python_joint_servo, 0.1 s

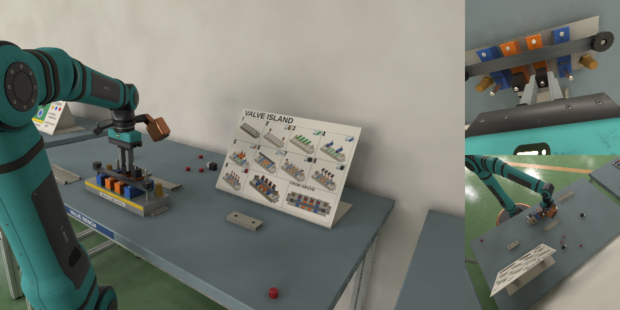R joints -22 -22 126 0 76 35, 401 137 92, 0 0 -100, 22 98 0, 21. Camera -385 -568 469, 88 37 -31, 40 -92 4
arm.servo_j([-0.381, -0.377, 2.200, 0.001, 1.318, 0.603])
arm.gripper.move(0.021)

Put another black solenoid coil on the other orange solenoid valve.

arm.servo_j([-0.380, -0.376, 2.203, 0.001, 1.314, 0.602])
arm.gripper.move(0.009)
